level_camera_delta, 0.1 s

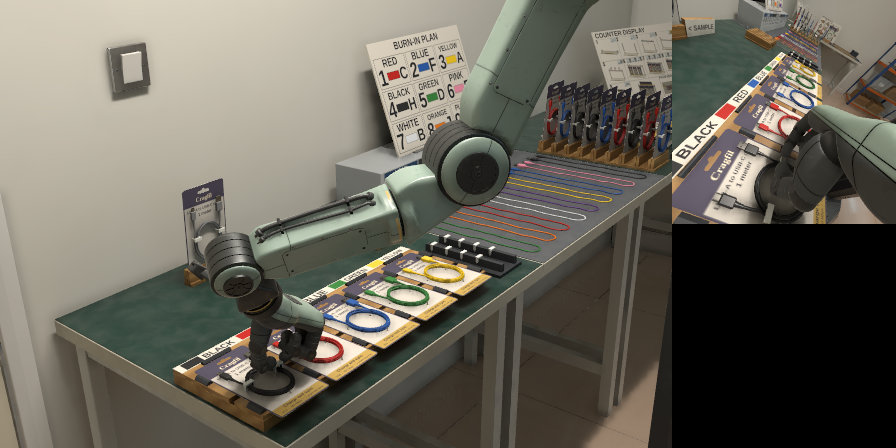R -113 660 1066, -15 99 7, 72 6 69, 5, tips 23 37 129, 25 67 132, 8 54 76, -14 51 68. Base. Camera 679, -1 37 93, 100 4 0

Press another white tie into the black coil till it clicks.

R499501500500500500495t501508497i501491495m500500500r500500500 B500500500
